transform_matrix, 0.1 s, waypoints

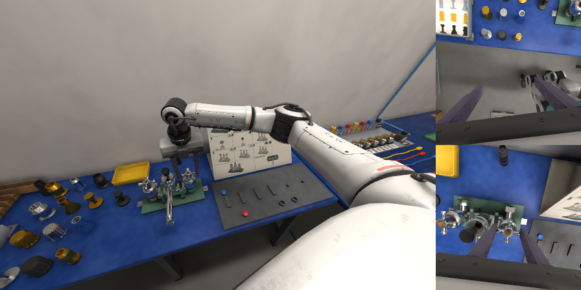R 510 -121 129, 0 0 -100, -25 -97 0, 58. L 320 360 311, 0 0 -100, 0 -100 0, 128. Base. Head -30 40. Camera 144 -42 571, 66 -38 -64, -50 -87 0
right matrix: 0.969 -0.249 -0.003 0.510 -0.249 -0.969 0.000 -0.121 -0.003 0.001 -1.000 0.129; gripper: 0.058
left matrix: 1.000 0.002 0.000 0.320 0.002 -1.000 0.000 0.360 0.000 0.000 -1.000 0.311; gripper: 0.128
base: 0.000 0.000 0.000
head: -0.521 0.699

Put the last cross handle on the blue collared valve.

right matrix: 0.969 -0.249 -0.003 0.511 -0.249 -0.969 0.000 -0.121 -0.003 0.000 -1.000 0.130; gripper: 0.068
left matrix: 1.000 0.002 0.000 0.320 0.002 -1.000 0.000 0.360 0.000 0.000 -1.000 0.312
head: -0.519 0.699
